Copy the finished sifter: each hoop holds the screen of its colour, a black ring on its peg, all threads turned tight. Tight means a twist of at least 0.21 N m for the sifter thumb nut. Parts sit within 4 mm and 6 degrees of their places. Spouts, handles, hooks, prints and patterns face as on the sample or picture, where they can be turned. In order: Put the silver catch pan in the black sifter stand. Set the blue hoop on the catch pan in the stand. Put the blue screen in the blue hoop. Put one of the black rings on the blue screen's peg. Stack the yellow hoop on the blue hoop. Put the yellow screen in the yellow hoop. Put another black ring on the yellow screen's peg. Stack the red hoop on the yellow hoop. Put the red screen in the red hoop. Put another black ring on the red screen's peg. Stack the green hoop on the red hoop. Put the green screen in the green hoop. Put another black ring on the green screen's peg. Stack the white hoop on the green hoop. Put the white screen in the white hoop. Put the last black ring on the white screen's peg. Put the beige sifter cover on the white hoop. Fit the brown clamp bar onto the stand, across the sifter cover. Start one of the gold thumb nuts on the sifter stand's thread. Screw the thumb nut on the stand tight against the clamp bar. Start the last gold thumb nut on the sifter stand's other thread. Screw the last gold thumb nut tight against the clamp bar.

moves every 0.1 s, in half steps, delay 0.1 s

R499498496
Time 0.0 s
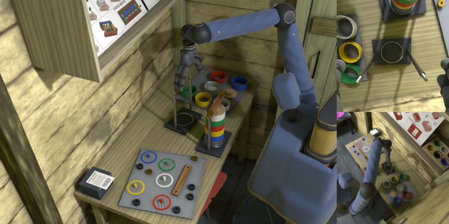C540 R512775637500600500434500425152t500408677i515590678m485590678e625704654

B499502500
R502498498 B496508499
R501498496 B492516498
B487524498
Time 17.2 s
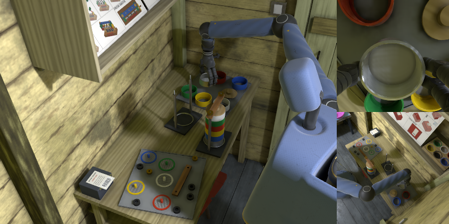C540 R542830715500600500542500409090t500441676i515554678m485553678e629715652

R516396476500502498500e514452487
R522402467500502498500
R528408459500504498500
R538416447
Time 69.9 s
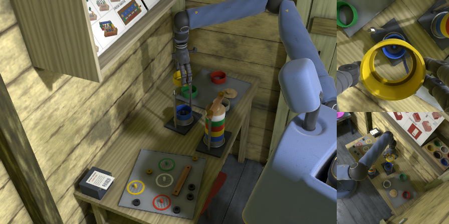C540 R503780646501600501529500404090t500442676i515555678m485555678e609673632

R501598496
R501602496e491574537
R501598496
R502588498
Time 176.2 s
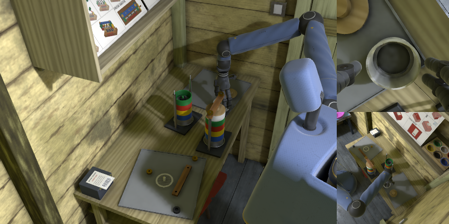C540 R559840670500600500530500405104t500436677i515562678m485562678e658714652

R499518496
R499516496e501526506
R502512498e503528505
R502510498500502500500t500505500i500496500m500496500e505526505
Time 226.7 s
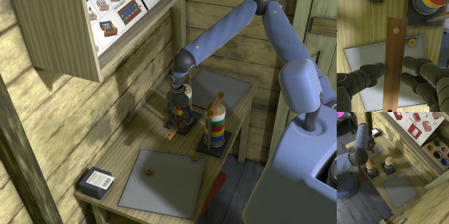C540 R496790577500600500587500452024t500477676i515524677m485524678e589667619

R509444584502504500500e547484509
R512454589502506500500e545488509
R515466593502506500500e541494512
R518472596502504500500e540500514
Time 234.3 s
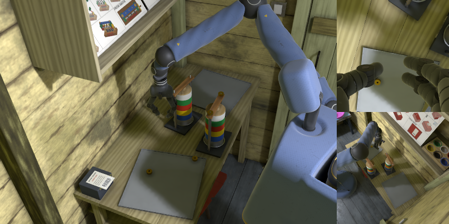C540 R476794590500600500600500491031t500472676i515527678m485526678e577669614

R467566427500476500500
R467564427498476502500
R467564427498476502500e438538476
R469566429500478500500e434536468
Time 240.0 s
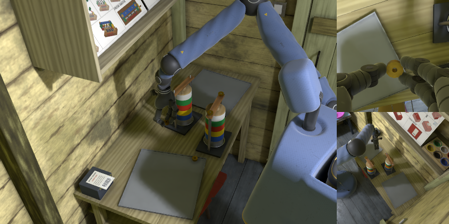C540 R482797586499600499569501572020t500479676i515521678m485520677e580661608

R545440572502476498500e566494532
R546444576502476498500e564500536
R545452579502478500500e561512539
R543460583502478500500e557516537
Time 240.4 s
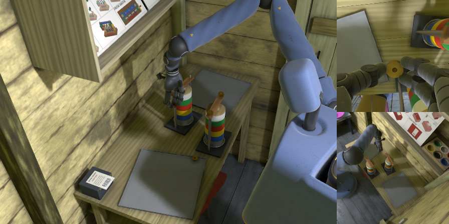C540 R492784602499600499555501584020t500479676i515521678m485520677e596659616

R544468587502478498500e551512528
R543474589502478498500e546522534
R539482590502478498500e541524530
R540490594502478498500e535512519
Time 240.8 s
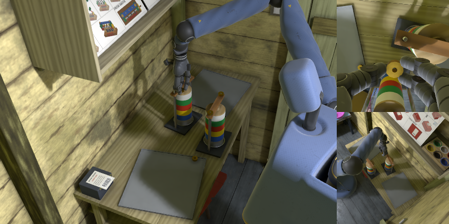C540 R502777622499600499539501592020t500479676i515521678m485520677e610662623

R540494594502480500500e529504512
R537496592502482500500e524504509
R536498587502484500500
R532498579502484500500
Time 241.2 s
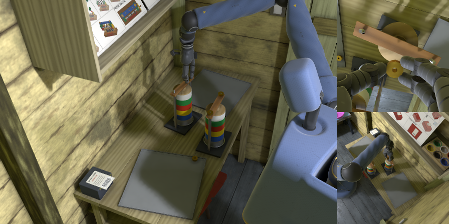C540 R511776643499600499524501597020t500479676i515521678m485520677e618663627

R528500566502488500500
R520502549502492500500
R512506528504494499500i500493498m500494499
R504508509
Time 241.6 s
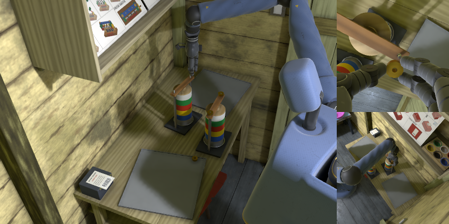C540 R517777659499600499515501599020t500479676i515521678m485520677e621665628

R502506498
hold
hold
R500496498
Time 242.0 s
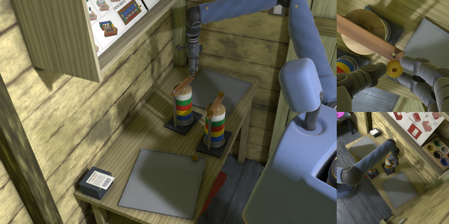C540 R518779660500600500514500599019t500478676i515521678m485520678e622665629

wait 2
R499496496
R499496494
hold
R499496496
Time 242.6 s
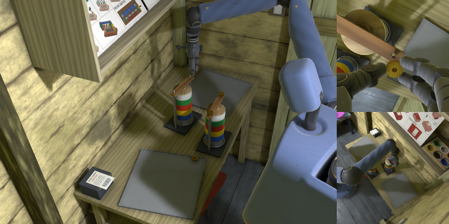C540 R518779660500600500514500599019t500478676i515521678m485520678e621665629

hold
hold
R497496496
R493498497
R489498496
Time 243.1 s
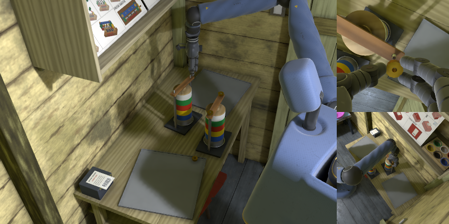C540 R517778660500600500514500599019t500478676i515521678m485520678e621665629

R489498496
R491500498
R493500497
R495498497
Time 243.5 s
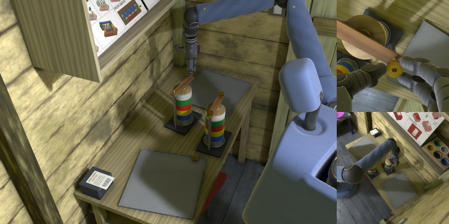C540 R515779660500600500514500599019t500478676i515521678m485520678e619666629

R497498496
R497500496
R497502496
R499506496
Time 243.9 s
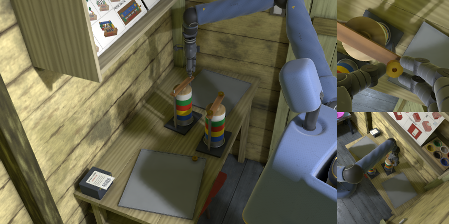C540 R514780660500600500514500599019t500478676i515521678m485520678e618666629

R501508496
R502506498
R500506498
R499506496
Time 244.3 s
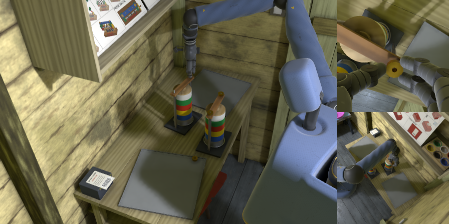C540 R514782661500600500514500599019t500478676i515521678m485520678e618667629

R501506496
R501506496
R501508496
R499508496
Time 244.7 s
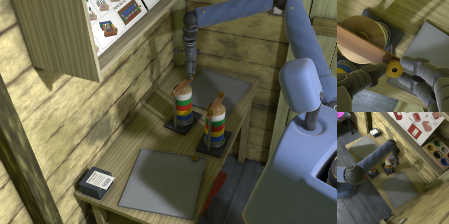C540 R514784660500600500514500599019t500478676i515521678m485520678e618668630

R499496496
hold
hold
hold
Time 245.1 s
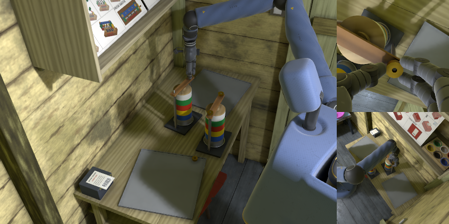C540 R514784661500600500514500599019t500478676i515521678m485520678e617669630

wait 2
R501498496498522500500
R499498496498548500500
R499498496500570500500e501538524
R500498498500588500500
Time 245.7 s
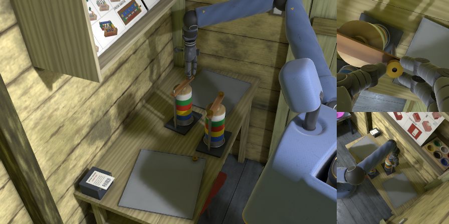C540 R514784660500600500531501595019t500478676i515521678m485520678e618670631

R500498498500596500500
R500498498500598500500
R500498498500598500500
R500498498500598500500e497526515
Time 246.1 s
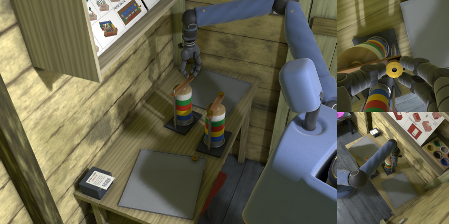C540 R514784661500600500585500552019t500478676i515520678m485520678e619678636

R500498498500596500500
R502498498500596500500
R502498500500596500500e498526513
R502498498500598500500
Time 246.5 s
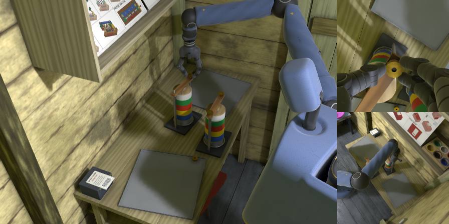C540 R514784661500600500598500480019t500478676i515520678m485519678e620683639

R502498498500598500500
R504498497500596500500e500522510
R504498497500596500500
R504498497500592500500
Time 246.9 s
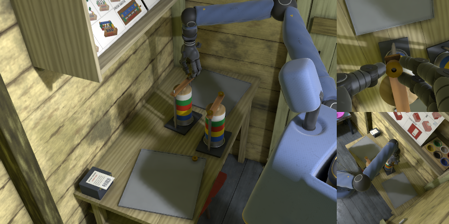C540 R514784662500600500558500419019t500477676i515520678m485519678e620687641

R504498497500588500500e498506502
R504498497500586500500
R503498495500584500500e495496497
R503498495500584500500e497488495
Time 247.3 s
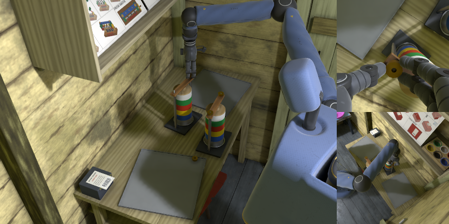C540 R514784662500600500493500400019t500477676i515520678m485519678e621689642

R503498495500588500500
R503498495500590500500e498518509
R503498495500590500500e498500498
R503498493500588500500e497490495
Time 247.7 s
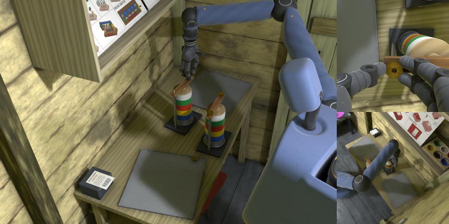C540 R514784662500600500432500426019t500478676i515520678m485520678e621689642

R503496493500586500500
R503498495500584500500e497516507
R501498494500586500500
R501498494500586500500e495496497
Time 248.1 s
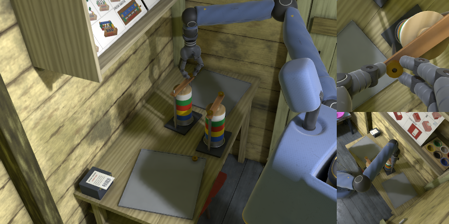C540 R515784661500600500401500484019t500478676i515520678m485520678e621688642

R501498494500584500500e495490495
R501498494500584500500
R499498496500588500500i500493497m500493497e498520509
R499498494500590500500t500506498i500494497e497516507
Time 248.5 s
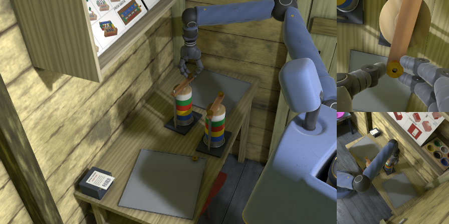C540 R515784661500600500412500548019t500479676i515521678m485521678e621688642

R499498494500580500500t500503499i500497499m500497499e496500499
R499498496500562500500t500499500i500500501m500501501e496478489
R499496496500540500500t500498500i500502501m500502501e496478489
Rt500497500i500503500m500503500
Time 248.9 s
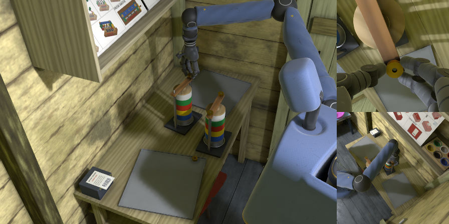C540 R514784661500600500455500589020t500478676i515521678m485521678e620687641

Rt500497500i500503500m500503500
R502498498t500498500m500503500
Rm500503500
Rt500499500i500501500
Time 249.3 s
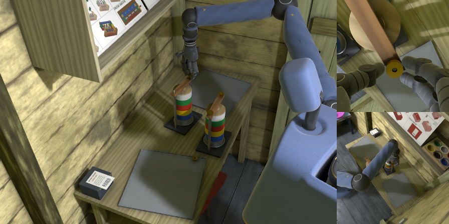C540 R515784661500600500461501592027t500475676i515524678m485524678e620685641

Rm500501500
R499496496
R499496496
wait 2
R501496496500478500500e496484491
R502496498500452500500
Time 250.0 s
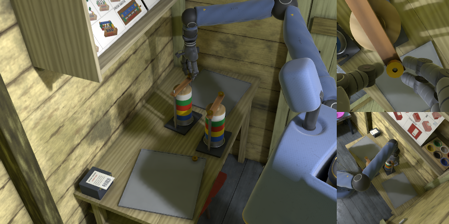C540 R514784660500600500461500592029t500474676i515525678m485526678e620685641

R500494498500428500500e496482489
R500496498500414500500
R500496498500408500500e494482489
R502498498502406500500
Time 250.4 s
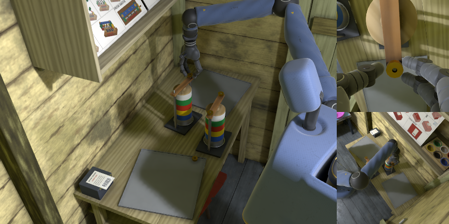C540 R514784661500600499421501561029t500474676i515525678m485526678e620680638

R502496498502404500500e493482487
R502496498500404500500
R500496498500402500500e489480486
R498496500500402500500
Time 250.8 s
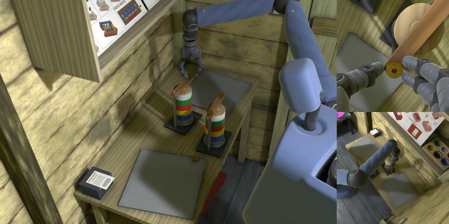C540 R515784661500600500400500493029t500474676i515525678m485526678e619675635

R500496498500402500500e488476482
R500498498502402500500
R498494498502402500500
R498496498500402500500e486476480
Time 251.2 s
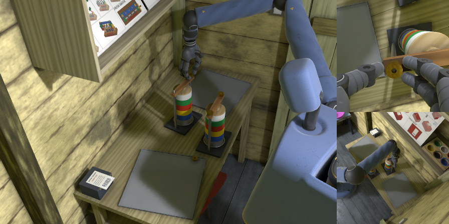C540 R515784661500600500433500426029t500474676i515525678m485526678e617669630

R500496498500402500500
R499496496500402500500
R499498496500402500500e483478477
R499496496502402500500
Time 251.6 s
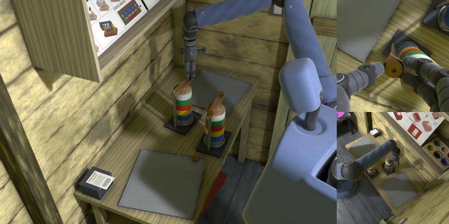C540 R514784662500600500502500400029t500474676i515525678m485526678e615663625

R497496495502404500500e491494494
R497496495500408500500e497508507
R500498498500408500500e499508506
R500498498500406500500e498506502
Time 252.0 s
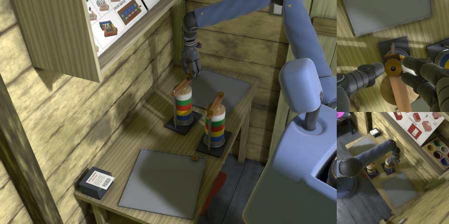C540 R514784661500600500569500428029t500474676i515525678m485526678e613659622

R499496494500406500500e496506503
R499496494500406500500e497506505
R501496494500406500500e497506505
R501496496502406500500e497506505
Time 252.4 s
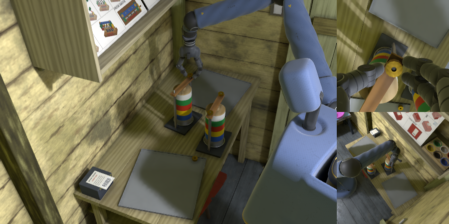C540 R514784661500600500600500492029t500474676i515525678m485526678e613659622

R501496496502406500500e496506503
R501496496500408500500e496506503
R501498496500408500500t500502501i500496500m500496500e497506505
R501498496500406500500t500504501i500495500m500494500e497506505
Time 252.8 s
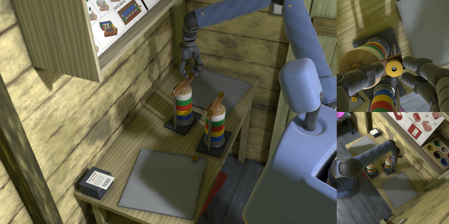C540 R514784661500600500580500560029t500474676i515525678m485526678e613659622

R501498496500406500500t500505500i500495500m500494500e495508505
R501498496500416500500t500506500i500494500m500494500e498514511
R501496496500434500500t500502499i500498499m500499499e504524520
Rt500504498i500496498m500496498e506534529
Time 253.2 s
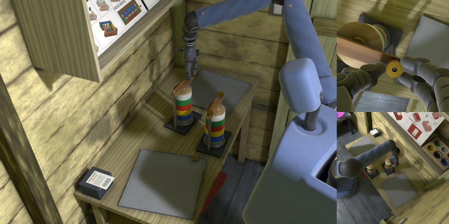C540 R514784660500600500523501597021t500478677i515522679m485521679e614660623

R499498496500506500500t500508497i500493497m500493497e507542535
R499496496500536500500t500510496i500492497m500492497e508550539
R499496496500556500500
R499496496500564500500
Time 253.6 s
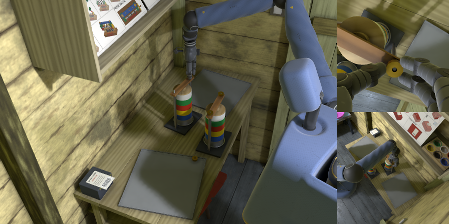C540 R514784660500600499521501598019t500478677i515521678m485520678e617667629

R499496496500566500500t500509497
R499496496500566500500
R500494498500566500500
R500496498500566500500
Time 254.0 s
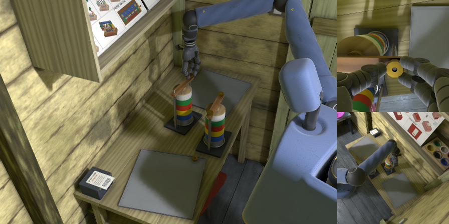C540 R514784660499600500566501575019t500479676i515521678m485520678e619673633

R500496498500566500500
R500494498500564500500e493508504
R502496498500564500500
R502496498500564500500e495512507
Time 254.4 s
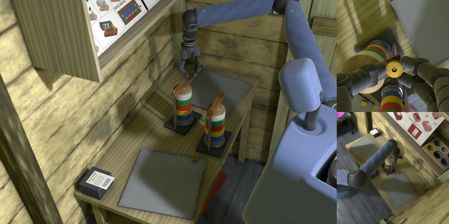C540 R514784661499600500594501534019t500478676i515520678m485520678e619676635

R502496498500566500500
R502496498500566500500
R502496498500566500500
R502494498500566500500
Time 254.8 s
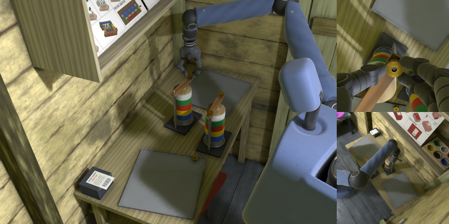C540 R513784661499600500599501484019t500478677i515520678m485519678e620679637

R502496498500564500500e491498498
R504496497500566500500e490486490
R503494495500566500500
R504494497500564500500
